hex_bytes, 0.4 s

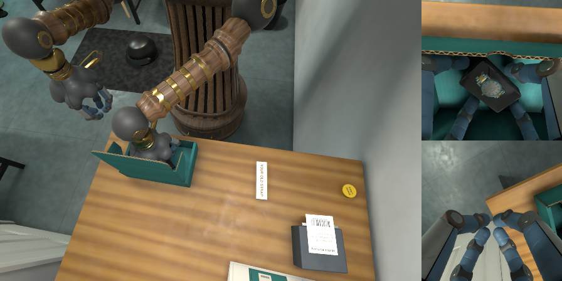R -398 593 368, 0 100 -1, 17 -1 -99, 15, tips 0 -17 179, 17 0 179, 0 17 179, -17 0 179. L -201 706 222, 0 100 0, 78 0 62, 66, tips 0 41 179, 60 0 178, -1 -45 179, -59 0 178. Base. Camera 1531, -3 92 39, 100 4 0

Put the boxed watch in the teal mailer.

800800800800800800ECA80080080080080080080080080080080080080981174E800800800A688008198007FC80080D8047FF7F2800800800800800800
